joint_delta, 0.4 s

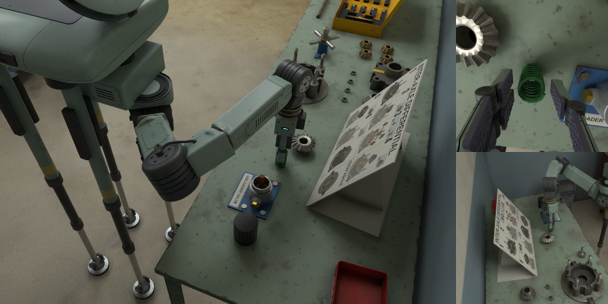R joints 56 110 -69 119 -63 97 -120, 598 63 66, 0 0 -100, 16 -99 0, 45. Torso joints 549. Camera 747 -686 865, -26 63 -73, 92 39 0

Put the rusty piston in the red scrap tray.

R548522577449551572445484
